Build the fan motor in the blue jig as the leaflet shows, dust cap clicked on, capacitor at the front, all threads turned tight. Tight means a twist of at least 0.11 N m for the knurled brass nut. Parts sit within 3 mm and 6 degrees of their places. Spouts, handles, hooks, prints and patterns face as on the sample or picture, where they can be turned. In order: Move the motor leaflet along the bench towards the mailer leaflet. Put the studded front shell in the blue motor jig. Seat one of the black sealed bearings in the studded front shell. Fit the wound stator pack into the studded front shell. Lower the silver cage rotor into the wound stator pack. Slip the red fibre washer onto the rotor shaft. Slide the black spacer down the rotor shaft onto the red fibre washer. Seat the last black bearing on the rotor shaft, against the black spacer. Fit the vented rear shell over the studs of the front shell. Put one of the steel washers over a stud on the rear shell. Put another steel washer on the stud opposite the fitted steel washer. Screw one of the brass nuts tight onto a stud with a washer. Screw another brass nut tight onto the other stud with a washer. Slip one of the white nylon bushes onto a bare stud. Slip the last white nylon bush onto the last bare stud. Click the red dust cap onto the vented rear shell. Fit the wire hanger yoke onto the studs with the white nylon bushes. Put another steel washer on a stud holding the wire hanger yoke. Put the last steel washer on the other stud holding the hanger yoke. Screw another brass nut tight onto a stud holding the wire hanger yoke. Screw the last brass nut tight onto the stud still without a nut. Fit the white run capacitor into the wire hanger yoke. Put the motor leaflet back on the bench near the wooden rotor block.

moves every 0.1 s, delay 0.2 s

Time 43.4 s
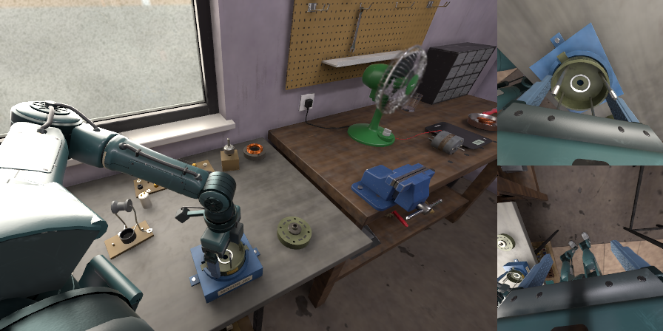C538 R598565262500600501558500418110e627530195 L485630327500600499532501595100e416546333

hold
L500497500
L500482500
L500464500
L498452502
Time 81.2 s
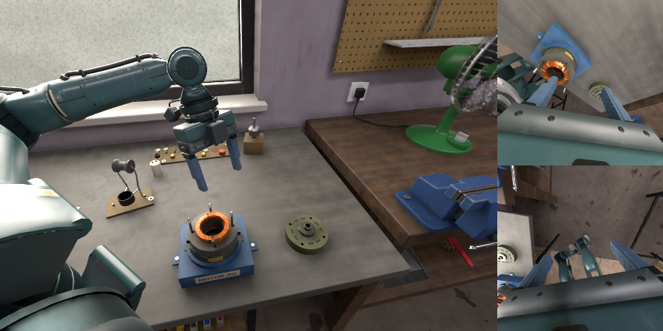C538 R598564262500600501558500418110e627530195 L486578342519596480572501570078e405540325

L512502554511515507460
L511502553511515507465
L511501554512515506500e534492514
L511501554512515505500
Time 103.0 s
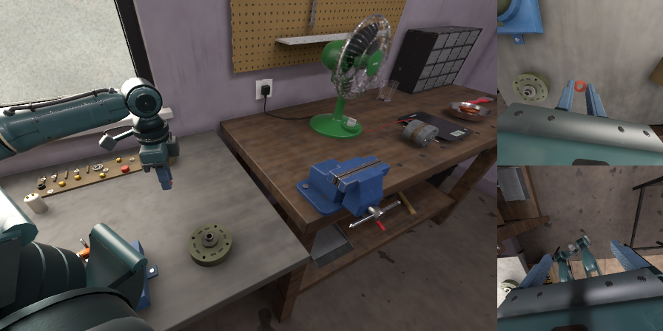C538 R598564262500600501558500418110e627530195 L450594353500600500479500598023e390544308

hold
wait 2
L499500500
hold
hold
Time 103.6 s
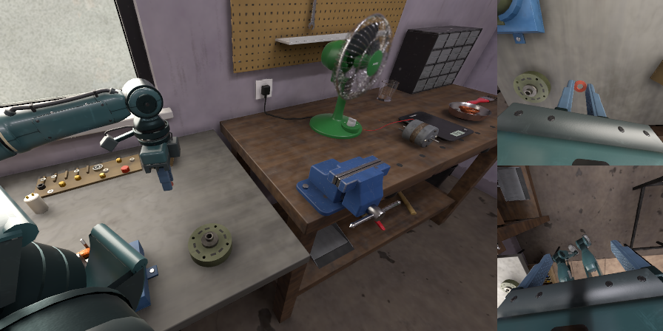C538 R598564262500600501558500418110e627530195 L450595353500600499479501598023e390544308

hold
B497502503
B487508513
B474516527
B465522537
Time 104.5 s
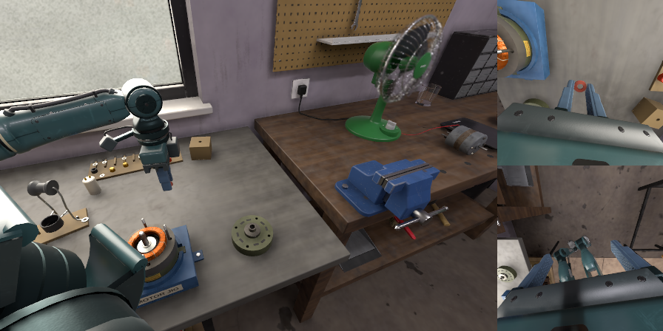C538 R598564262501600501558500418110e629530194 L450595353501600499479501598023e394545311

B491509512
B481516523
B472523533
B469526536
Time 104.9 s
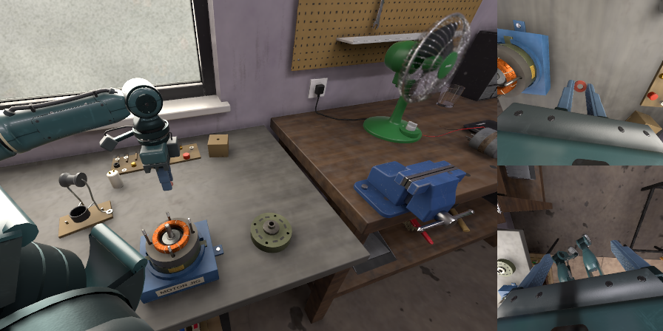C538 R598565262500600501558500418110e627530194 L450594353500600499479501598023e391544309

L500500500 B473524532
B481517523
hold
hold
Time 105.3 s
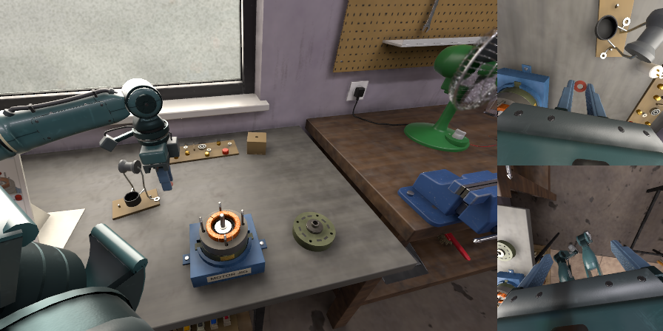C538 R598564262501600501558500418110e629530194 L450595353501600499479501598023e393545309

hold
hold
hold
hold
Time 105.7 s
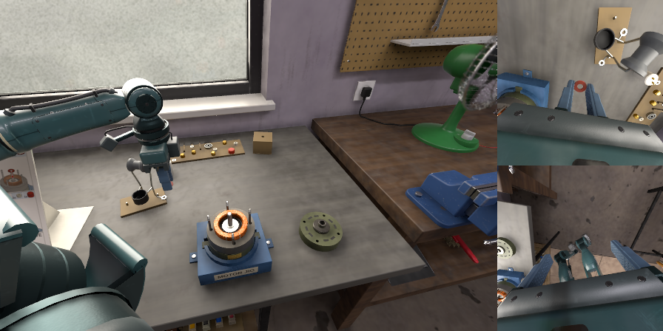C538 R598564262500600501558500418110e627530195 L450595353500600499479501598023e390544308

hold
L514493490
L528487479
L539482472
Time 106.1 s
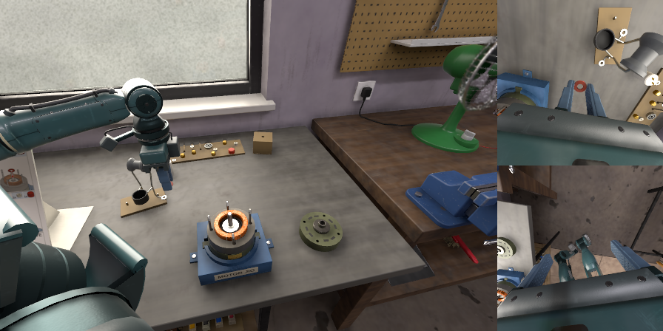C538 R598564262500600501558500418110e627530195 L450594353500600499479501598023e390544308

L542481469
L543480469
L544480468
L543481469e531476527
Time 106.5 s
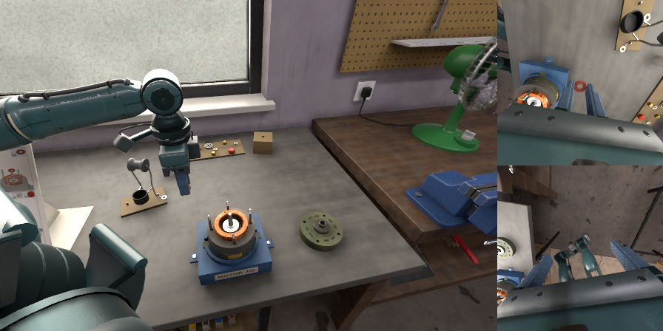C538 R598564262500600501558500418110e627530195 L467587341500600500479500598023e395541315

L542482469
L537488472
L531496477
L519500487
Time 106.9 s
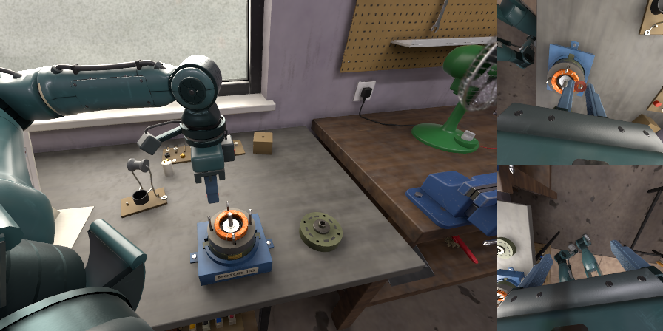C538 R598564262500600501558500418110e627530195 L484580328499600500479500598023e407531327

hold
hold
hold
hold
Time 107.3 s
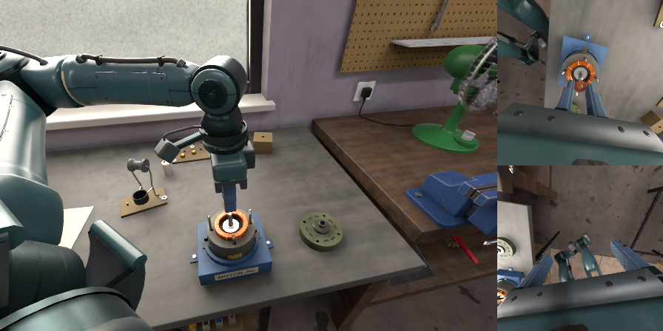C538 R598564262500600501558500418110e627530195 L491579323500600499479501598023e416527332

hold
hold
L501500501
hold
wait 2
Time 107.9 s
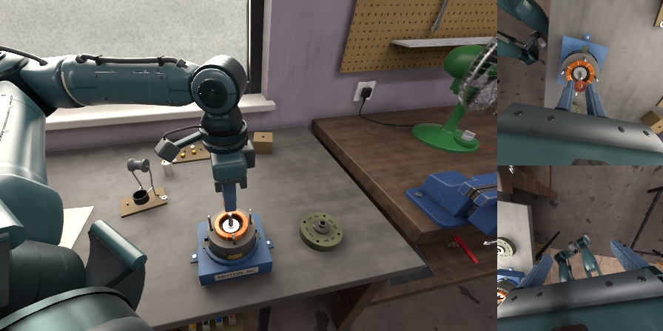C538 R598564262500600501558500418110e627530195 L491579324500600499479501598023e416527332

L500509499
L500517499
L499518500
L499513500
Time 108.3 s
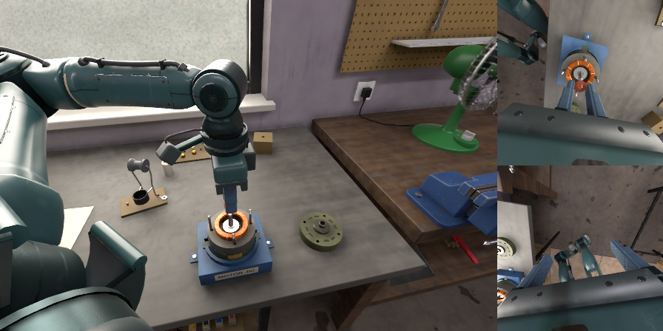C538 R598564262500600501558500418110e627530195 L491582323500600499479501598023e416528332

L500509500
L500508500
L500511500
L500514500e500500500
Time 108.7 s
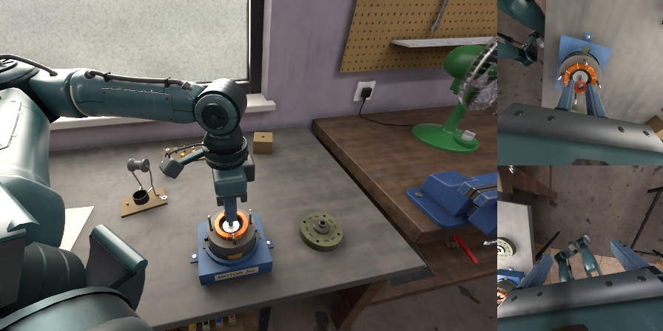C538 R598564262500600501558500418110e627530195 L491587323500600499479501598023e416530332

L500515500e501502501
L500513500e502504501
L499508499e500501500
L500503500
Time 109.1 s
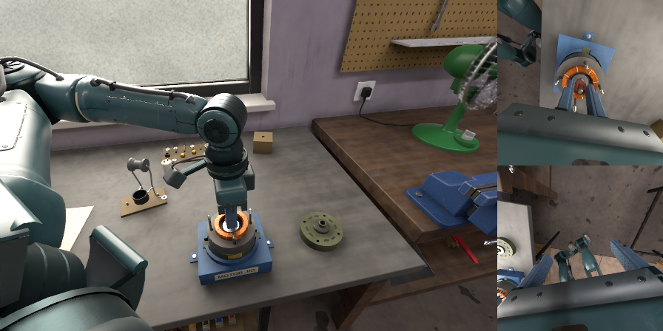C538 R598564262500600501558500418110e627530195 L491592323500600499479501598023e416531333

hold
L500500500
L500500500500501500510
L500500500500500500504
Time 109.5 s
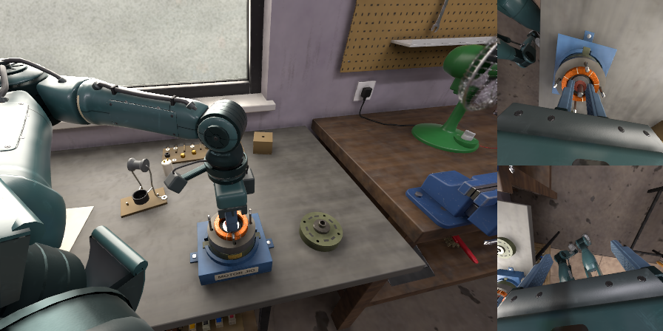C538 R598564262500600501558500418110e627530195 L491594323500600499479501598023e416531333

L500497500500500500500
L499482502
L496466506500502501500
L486468519500507502500
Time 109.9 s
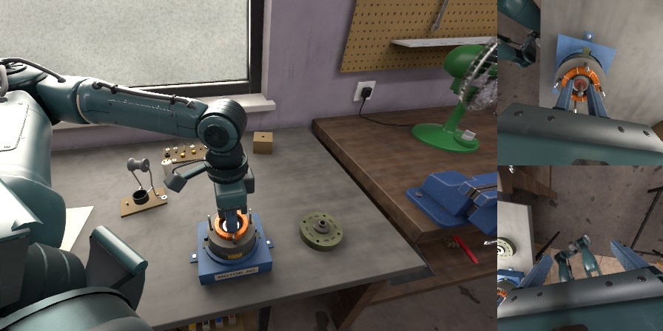C538 R598564262500600501558500418110e627530195 L490593323500600499480501598027e416531333

L476481534500513503500
L469496544499516503500
L467506547499517503500
L466511548500517504500
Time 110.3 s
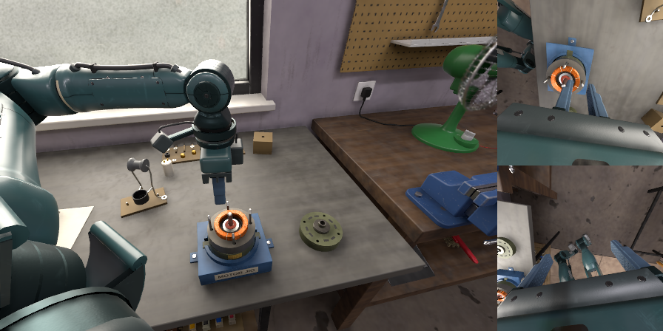C538 R598564262500600501558500418110e627530195 L484582333497600499492500600027e412530329

L466512548501517504500
L466513548502517504500
L467513547502517504500
L467513548502517504500e498501498
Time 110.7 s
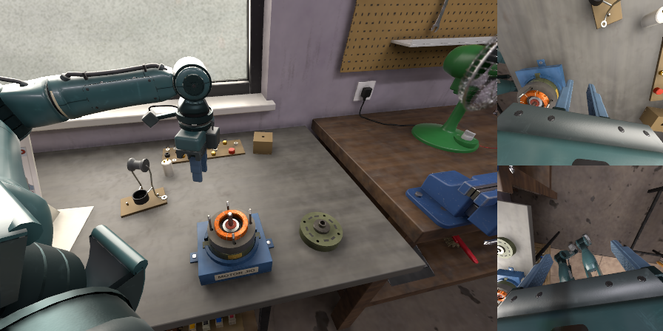C538 R598564262500600501558500418110e627530195 L470586353493600500516501599027e405535325

L467512549502517504500e500499500
L466512550502518504500
L466513549503518504500
L467513549503517503500
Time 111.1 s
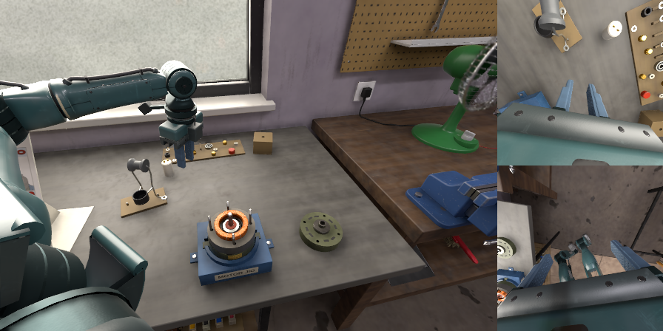C538 R598564262500600501558500418110e627530195 L456591373489599504540501592027e403537324

L468512548503517503500
L467514549503518503500
L467516548503518503500
L469518547504517503500e516500511
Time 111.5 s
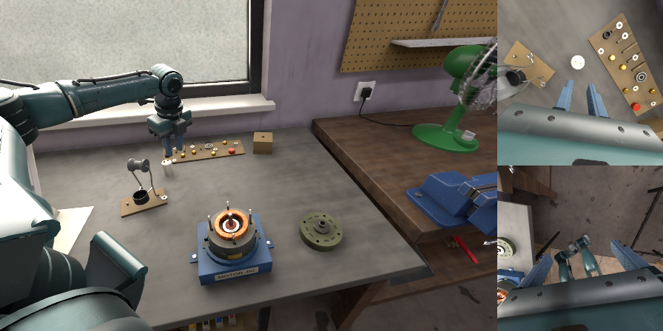C538 R598564262500600501558500418110e627530195 L442596393486599509561501579027e406537326

L470521545504516503500
L475524538504513502500
L483525527503510501500
L491517516
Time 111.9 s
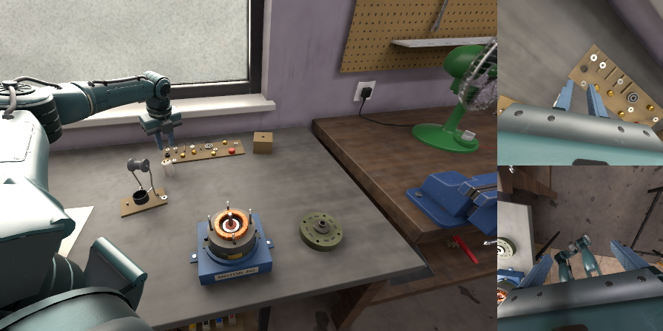C538 R598564262500600501558500418110e627530195 L429604411486598516578501563027e412538331

hold
hold
hold
L500507501
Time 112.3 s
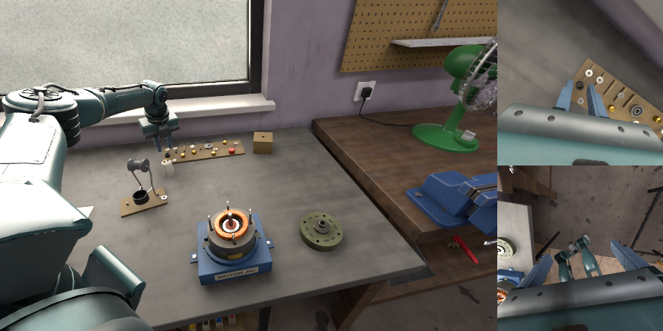C538 R598564262500600501558500418110e627530195 L425610417487597519582500558027e418541334

L501513501
L501515501
L501512500
L501507500
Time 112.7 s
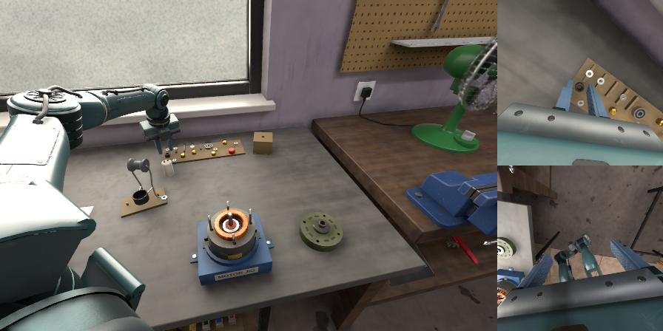C538 R598564262500600501558500418110e627530195 L425613417487597519581500558027e418542334

L501503500
hold
hold
L499501500500500500473
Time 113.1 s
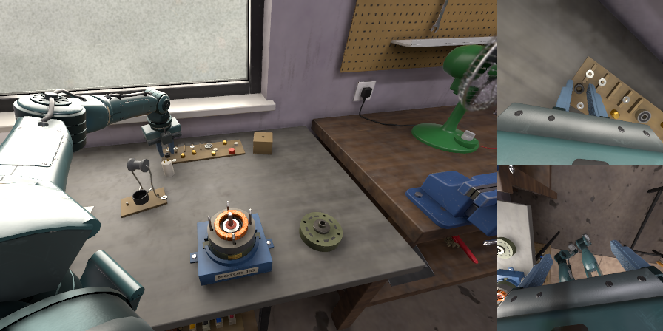C538 R598564262500600501558500418110e627530195 L426616417487597519582500558027e419544335

hold
L500500500
hold
hold
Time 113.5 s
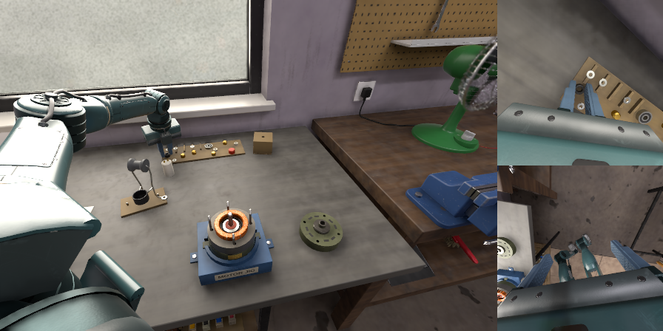C538 R598564262500600501558500418110e627530195 L426616417487597519582500558017e419544335

hold
L505483496500499500500
L513467490500498500500
L524462481500496500500
L533468472499493500500e487484491
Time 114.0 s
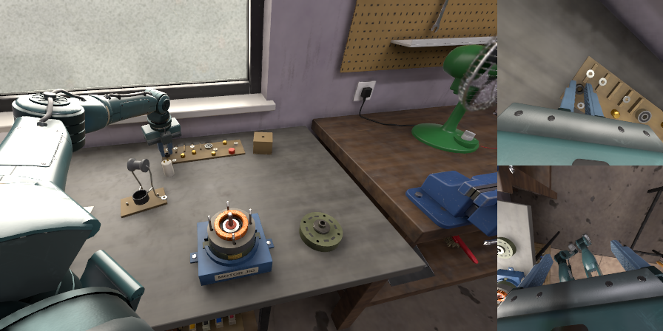C538 R598564262500600501558500418110e627530195 L426614416486597519581500558017e418543334

L538474466499492500500
L539479463499491500500
L539483460499491500500
L538486459499491500500
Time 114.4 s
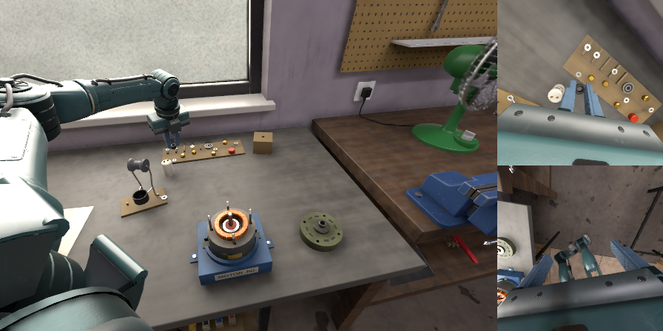C538 R598564262500600501558500418110e627530195 L439600406485597518576500565017e412537330

L538487458499491500500
L538487457499491500500e504493502
L537486455499491500500e506491503
L535487455499491500500e508491504
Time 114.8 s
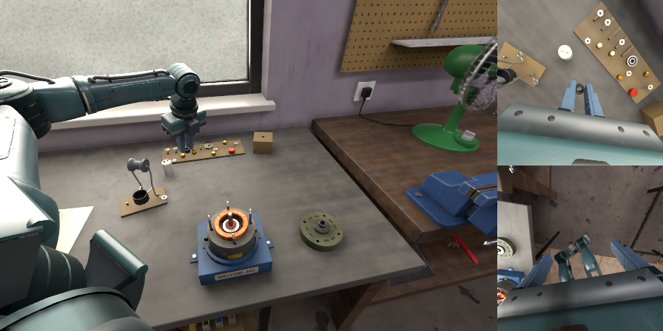C538 R598564262500600501558500418110e627530195 L454593389482597516567500574017e410535329

L533487453499490500500
L531487452499491500500
L530487450499491500500
L528487449499491500500
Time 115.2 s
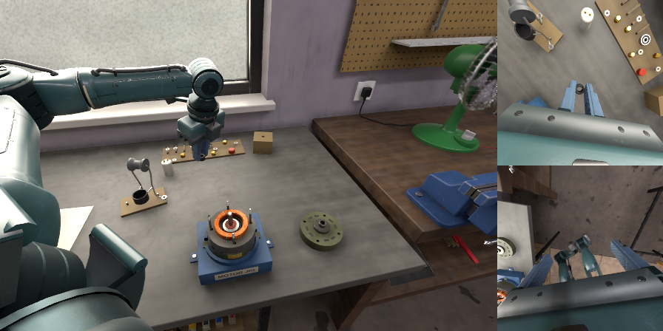C538 R598564262500600501558500418110e627530195 L469587371480597514557500582017e412532330

L526487449499491500500e516487507
L524487448499491500500e518485507
L523487446499491500500e521484507
L521489447499491500500e523485507
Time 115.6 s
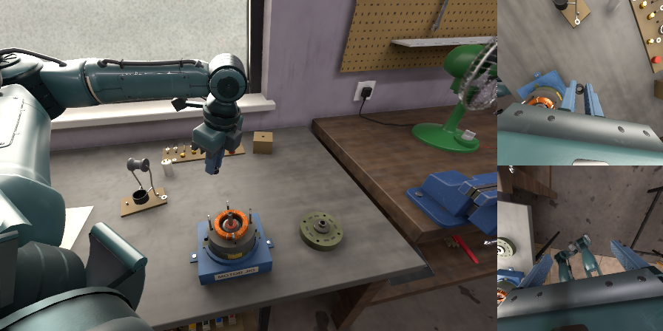C538 R598564262500600501558500418110e627530195 L480581350478597511546500589017e418528333

L518495453499492500500e524487507
L515502463498493500500e522490506
L509504477e514495504
hold
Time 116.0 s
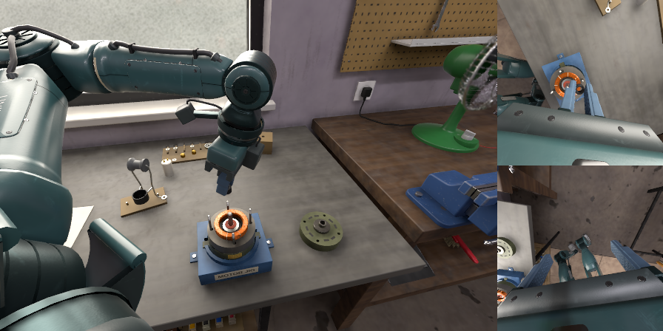C538 R598564262500600501558500418110e627530195 L489577329477597509535500594017e427522336

hold
hold
L498509502
L495516503
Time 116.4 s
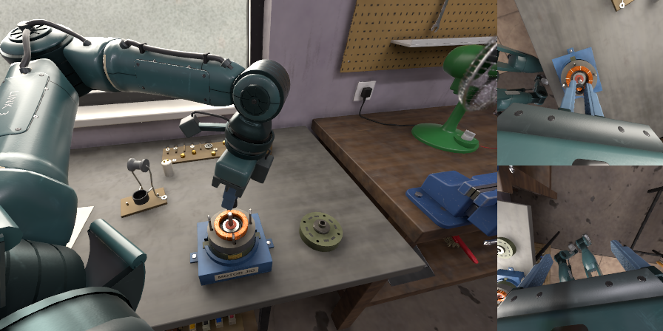C538 R598564262500600501558500418110e627530195 L491578323476597507532501595017e431520337

L495517502
L498512501501500499500
L500509500
L500508500500500500500
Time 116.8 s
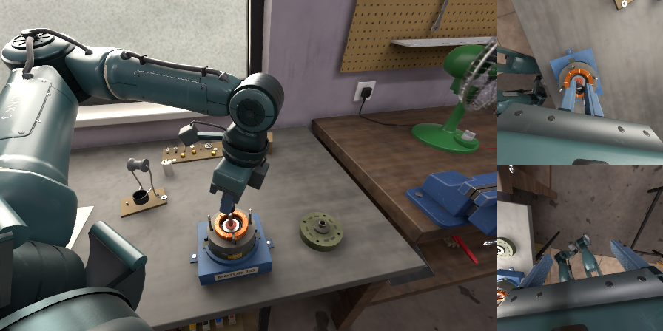C538 R598564262500600501558500418110e627530195 L489583324476597506531502595017e430523337

L500512500
L500517500
L500518500
L500515500
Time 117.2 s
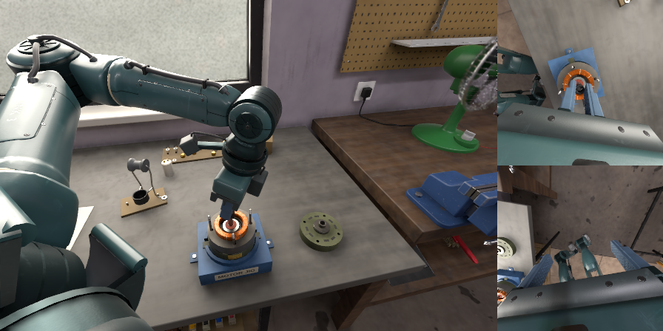C538 R598564262500600501558500418110e627530195 L489587324477597507531501595017e430525338

L500509500
hold
hold
L500500500500500500510
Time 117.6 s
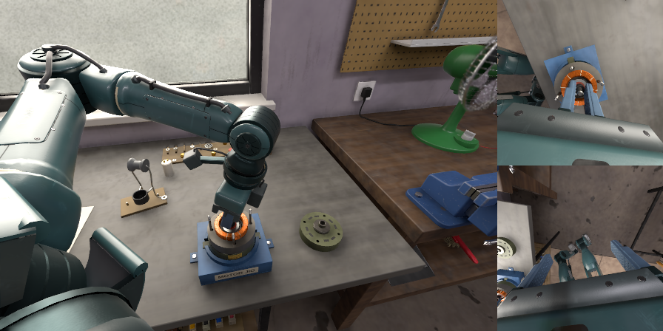C538 R598564262500600501558500418110e627530195 L489593324477597507531501595017e430528338

L500500500500500500505
L500498500
L500489500
L499479503
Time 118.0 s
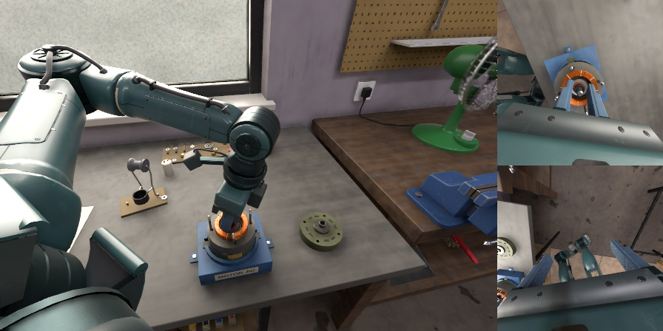C538 R598564262500600501558500418110e627530195 L489593324477597507531501595024e430528338

L495473516500502502500
L491472532501504503512e489491493
L488485546502506504500e489495494
L486501553502507505500
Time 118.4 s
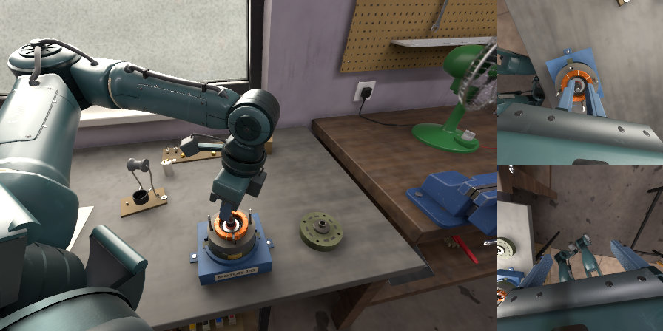C538 R598564262500600501558500418110e627530195 L488586327476597507532501595022e428525337

L485510557502508506500
L485513556503508506500
L485515556504508505500
L485516556504507505500
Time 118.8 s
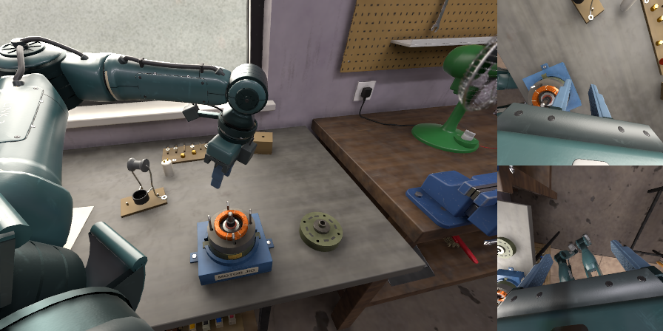C538 R598564262500600501558500418110e627530195 L483583347471595512541502591034e425526336

L485516556503507505500
L486516556504508505500e508503504
L485516556504508505500
L486515556504508505500
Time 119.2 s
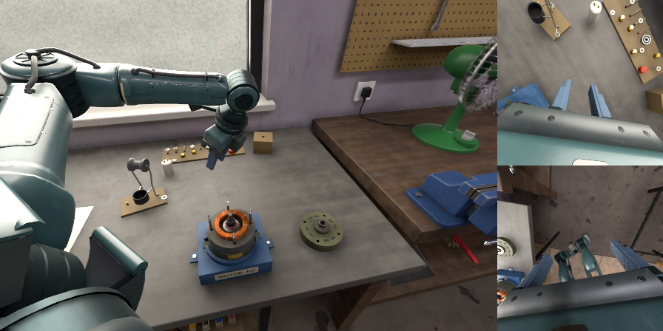C538 R598564262500600501558500418110e627530195 L477589370466592518550501586034e425529337

L486516556504508505500
L486516557505508504500
L486516557505508504500
L486516555504508504500
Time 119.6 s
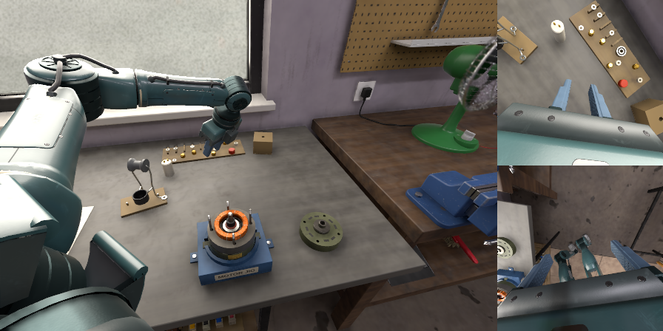C538 R598564262500600501558500418110e627530195 L471596393462589526559502581034e430531339

L486516556505508505500
L487516554505508504500e530515507
L489519547504507503500
L492520535504506502500
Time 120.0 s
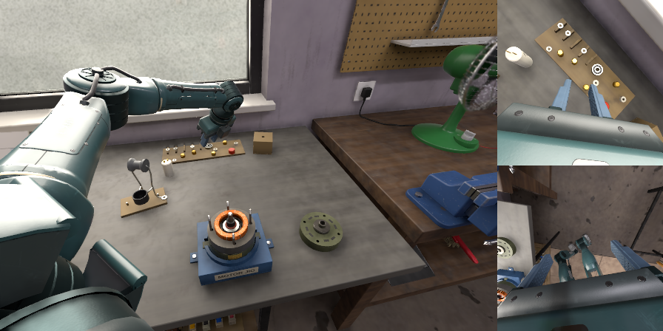C538 R598564262500600501558500418110e627530195 L464602416460585535567501574034e439537342

L497515519
L500506507
hold
hold
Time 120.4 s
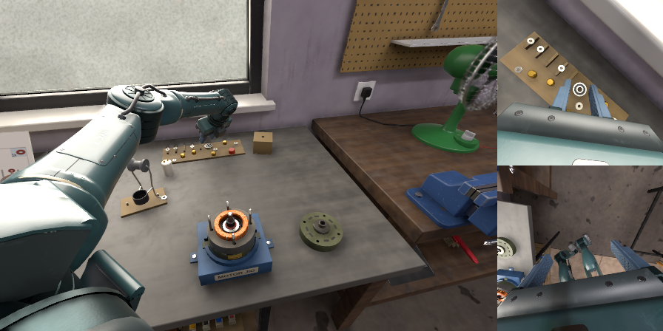C538 R598564262500600501558500418110e627530195 L460609431460582542572500569034e449544344

hold
hold
L500508501
L500515502
L500518501
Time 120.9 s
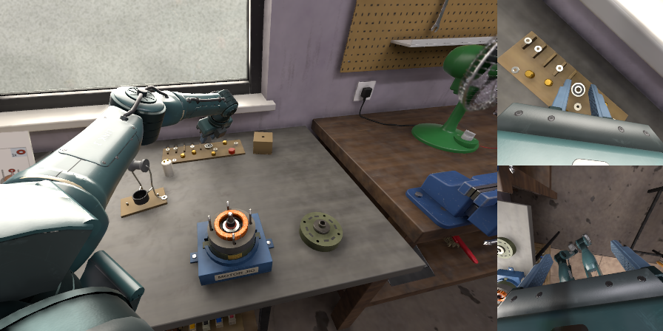C538 R598564262500600501558500418110e627530195 L461609431460581542573500569034e450544344

L500514500
L500509500
L500504500
hold
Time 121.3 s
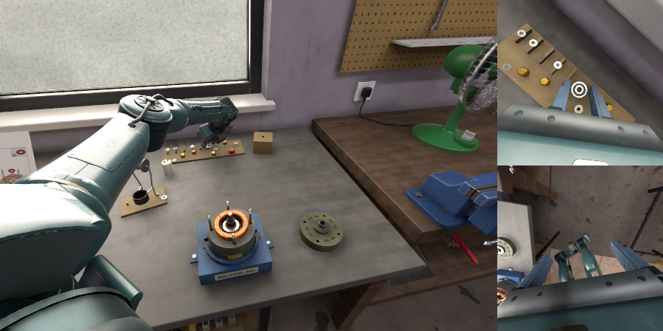C538 R598564262500600501558500418110e627530195 L460615432460581542573500569034e452548344

L500501500500500501466
L500500500
hold
hold
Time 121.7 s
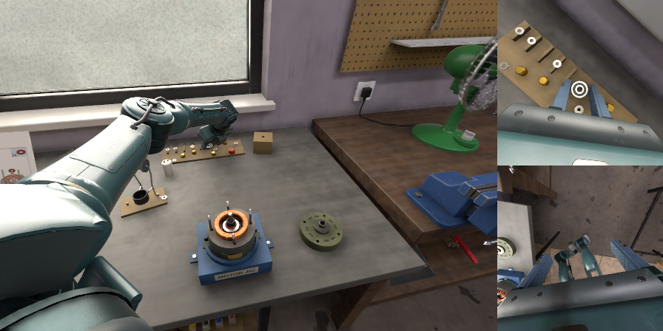C538 R598564262500600501558500418110e627530195 L460617432460581542573500569031e453549344

hold
hold
L501486498500499500500
L503473493500496500500
L508470481500490499500
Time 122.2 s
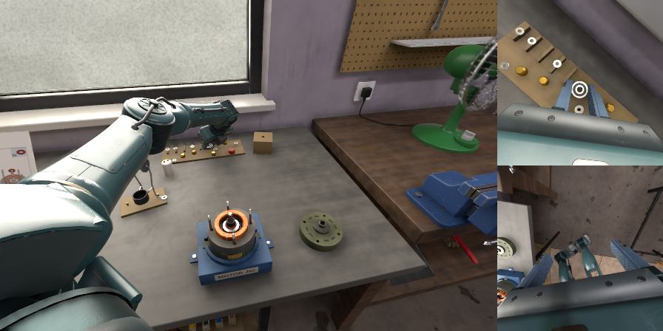C538 R598564262500600501558500418110e627530195 L461616432459581542573501569028e453549344

L513478469500485500500e495479499
L515485464499482500500
L515491462499481500500
L516493462499480500500
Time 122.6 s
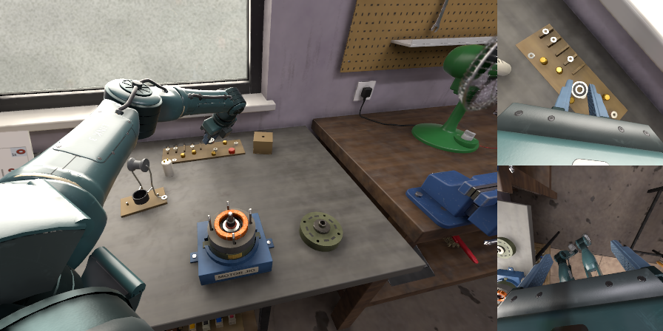C538 R598564262500600501558500418110e627530195 L464605423454581536561500579028e449541344

L515495462500480500500
L515500466500482500500
L512505471499485500500
L507506482499491500500
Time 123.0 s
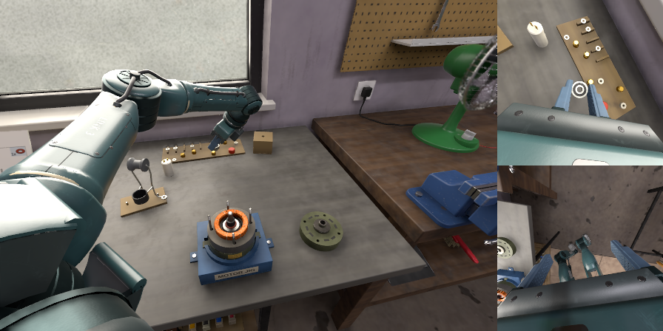C538 R598564262500600501558500418110e627530195 L471602407446581522537500593028e450537344

hold
L500501499
hold
hold
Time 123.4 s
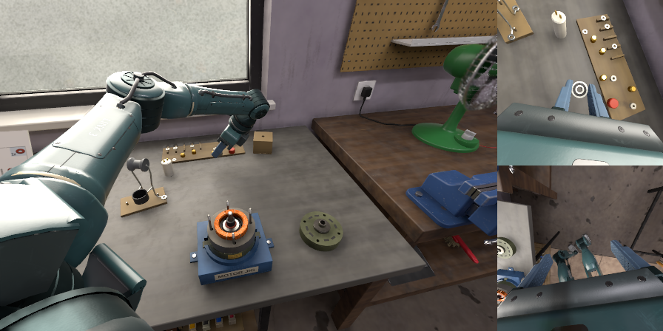C538 R598564262500600501558500418110e627530195 L473604401444581515527501596028e451538344

hold
B498502500
B491508501
B484515502
B481517502
B486513501
